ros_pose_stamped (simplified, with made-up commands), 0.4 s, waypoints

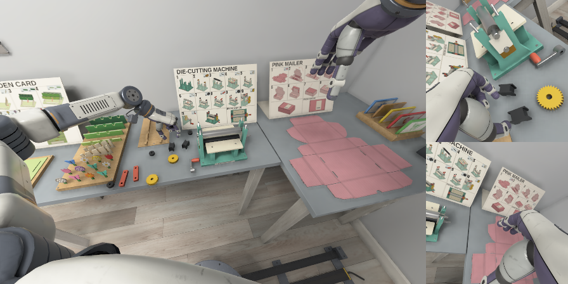R 481 -137 405, 0 0 -100, 100 0 0, 96, tips 15 -12 123, 21 106 124, 4 106 125, -13 107 122, -28 104 102. L 555 314 70, -3 -4 -100, -41 91 -3, 26, tips 15 -18 124, 15 -75 126, 7 -43 74, -10 -40 66, -21 -39 59. Base. Camera 128 18 540, 67 16 -72, 23 -97 0
right_pose: {position: {x: 0.4806, y: -0.1372, z: 0.4048}, orientation: {x: -0.707, y: -0.707, z: 0.000, w: 0.000}}
right_gripper: {position: 0.0960}
right_thumb: {thumb_x: 0.0149, thumb_y: -0.0120, thumb_z: 0.1231}
right_index: {index_x: 0.0211, index_y: 0.1056, index_z: 0.1242}
right_middle: {middle_x: 0.0039, middle_y: 0.1063, middle_z: 0.1253}
right_ring: {ring_x: -0.0125, ring_y: 0.1067, ring_z: 0.1216}
right_little: {little_x: -0.0281, little_y: 0.1044, little_z: 0.1022}
left_pose: {position: {x: 0.5549, y: 0.3135, z: 0.0699}, orientation: {x: 0.211, y: -0.977, z: 0.017, w: 0.017}}
left_gripper: {position: 0.0259}
left_thumb: {thumb_x: 0.0148, thumb_y: -0.0184, thumb_z: 0.1243}
left_index: {index_x: 0.0148, index_y: -0.0753, index_z: 0.1257}
left_middle: {middle_x: 0.0066, middle_y: -0.0434, middle_z: 0.0737}
left_ring: {ring_x: -0.0097, ring_y: -0.0399, ring_z: 0.0661}
left_little: {little_x: -0.0213, little_y: -0.0394, little_z: 0.0593}
base: {forward: 0.0000, left: 0.0000, turn_left: 0.000}

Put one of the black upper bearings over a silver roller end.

right_pose: {position: {x: 0.4806, y: -0.1374, z: 0.4046}, orientation: {x: -0.707, y: -0.707, z: 0.000, w: 0.000}}
left_pose: {position: {x: 0.5530, y: 0.3201, z: 0.0679}, orientation: {x: 0.139, y: -0.990, z: 0.001, w: 0.001}}
left_gripper: {position: 0.0256}
left_thumb: {thumb_x: 0.0149, thumb_y: -0.0182, thumb_z: 0.1243}
left_middle: {middle_x: 0.0065, middle_y: -0.0436, middle_z: 0.0736}
left_ring: {ring_x: -0.0098, ring_y: -0.0402, ring_z: 0.0656}
left_little: {little_x: -0.0211, little_y: -0.0393, little_z: 0.0593}
base: {forward: 0.0001, left: -0.0001, turn_left: 0.000}
